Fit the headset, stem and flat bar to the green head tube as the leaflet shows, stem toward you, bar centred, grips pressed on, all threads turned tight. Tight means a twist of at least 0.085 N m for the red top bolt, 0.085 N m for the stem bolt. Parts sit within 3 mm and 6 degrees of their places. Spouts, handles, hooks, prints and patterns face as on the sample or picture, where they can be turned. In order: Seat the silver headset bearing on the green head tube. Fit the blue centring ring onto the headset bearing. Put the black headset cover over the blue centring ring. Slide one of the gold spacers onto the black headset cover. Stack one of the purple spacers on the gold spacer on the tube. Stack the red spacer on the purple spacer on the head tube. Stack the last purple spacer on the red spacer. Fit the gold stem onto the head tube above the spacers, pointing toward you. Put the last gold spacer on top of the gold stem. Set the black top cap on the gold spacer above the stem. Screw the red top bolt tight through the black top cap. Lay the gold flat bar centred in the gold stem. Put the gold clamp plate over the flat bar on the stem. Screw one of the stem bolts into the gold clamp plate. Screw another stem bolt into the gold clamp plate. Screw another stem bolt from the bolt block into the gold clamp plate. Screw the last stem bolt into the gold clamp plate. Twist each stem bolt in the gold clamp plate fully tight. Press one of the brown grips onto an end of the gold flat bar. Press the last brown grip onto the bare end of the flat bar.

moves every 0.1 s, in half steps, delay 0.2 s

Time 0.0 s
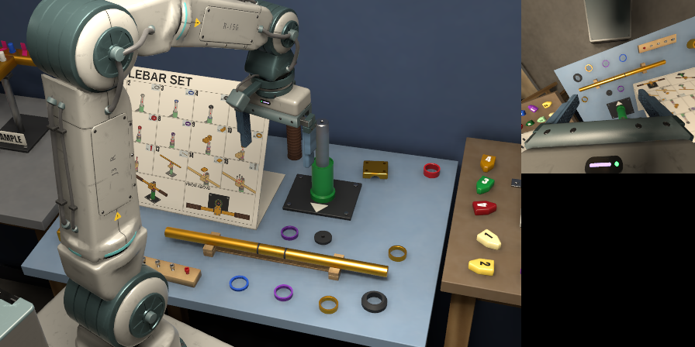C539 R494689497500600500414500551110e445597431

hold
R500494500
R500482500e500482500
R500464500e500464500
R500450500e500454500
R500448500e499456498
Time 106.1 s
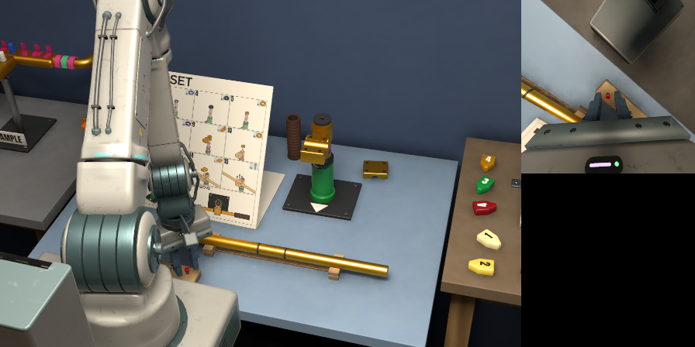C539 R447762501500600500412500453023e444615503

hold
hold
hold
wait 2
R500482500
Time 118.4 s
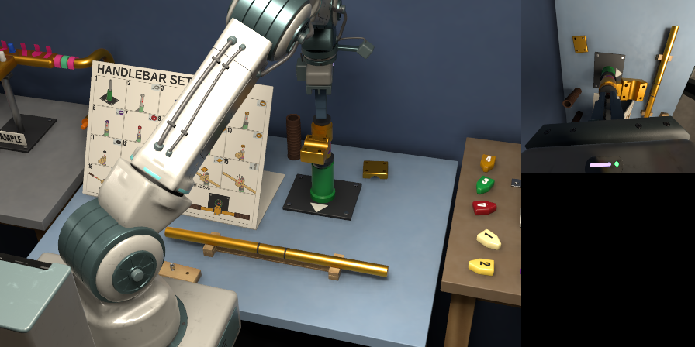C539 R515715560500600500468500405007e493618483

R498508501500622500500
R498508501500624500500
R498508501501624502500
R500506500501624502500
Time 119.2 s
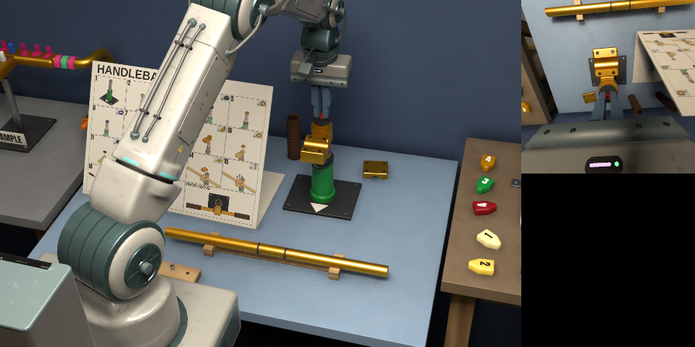C539 R516715560500600500407500538007e481615490

R500504500500624500500
R500504500500624500500e476502517
R501504497500624500500
R499504498500624500500
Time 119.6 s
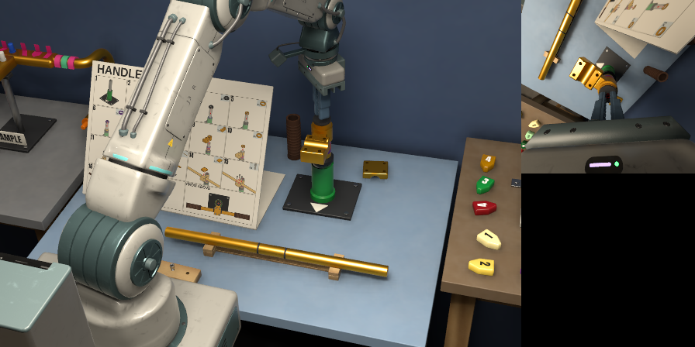C539 R516715559500600500470500595007e474614493

R499502498500624500500
R499502498502624499500
R499502498502622499500
R499500498500622500500
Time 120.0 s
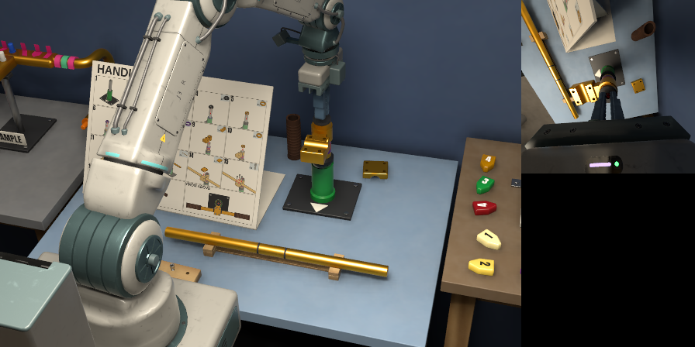C539 R516715559500600500563500578007e467615498

R497498499500622500500
R497494499500622500500
R497492499500622500500
R497488499500614500500
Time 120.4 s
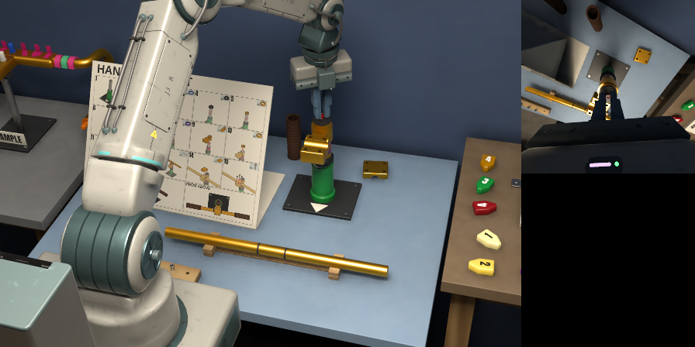C539 R516715559500600500600500502007e461617502

R498488501500574500500
hold
hold
R499488498502500499500
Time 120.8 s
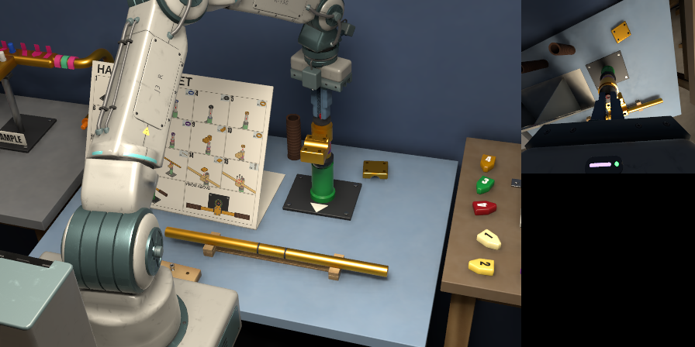C539 R516715559500600499580500441007e457619504

hold
hold
R499488498500500500510
hold
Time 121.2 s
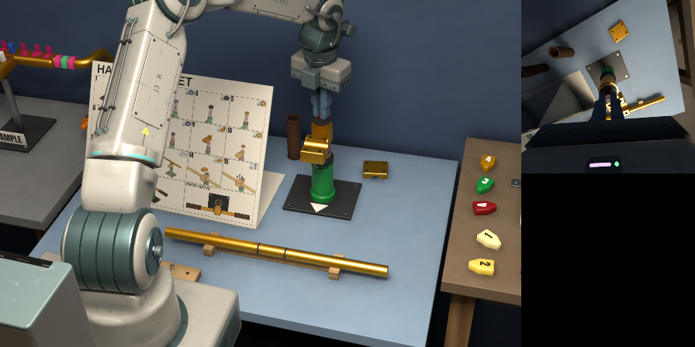C539 R516715559500600500580500440007e457619504

hold
hold
R500504500500492500500
R499500498500450500500
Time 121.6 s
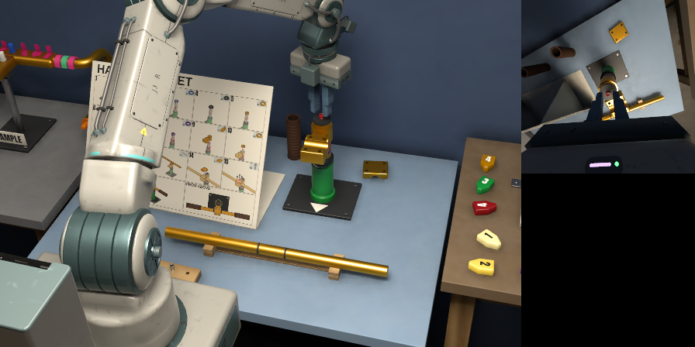C539 R515713559500600500580500440017e457618504

R502498499498406501500
R504498499498382501500
R500498500500378500500
R498498501500376500500
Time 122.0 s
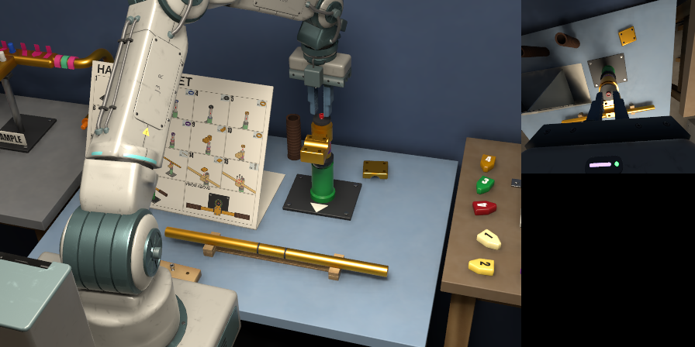C539 R516713559500600500598500480017e461617501

R498500501500376500500
R501500502500376500500
R502500499500376500500
R499500498500376500500
